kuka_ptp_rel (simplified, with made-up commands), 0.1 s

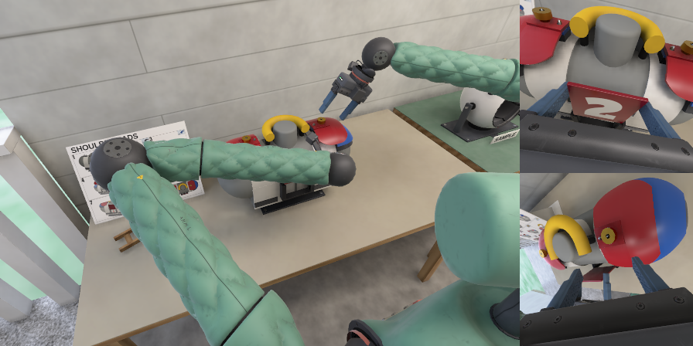R joints 110 53 -90 111 113 -70 64, 726 -145 340, 16 48 -86, -3 -87 -49, 80. L joints 110 28 -103 134 43 -98 -73, 656 0 239, 86 7 -50, 5 -100 -6, 108. Torso joints 476. Base. Camera 26 316 827, 71 -20 -67, -32 -95 -6

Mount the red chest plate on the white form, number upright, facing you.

R: PTP_REL {A1 1.29, A2 0.47, A3 -0.34, A4 -0.22, A5 -0.04, A6 -4.69, A7 -0.31}
L: PTP_REL {A1 -0.15, A2 0.21, A3 0.00, A4 0.11, A5 -0.13, A6 0.36, A7 -0.03}
L: GRIP(98.1)
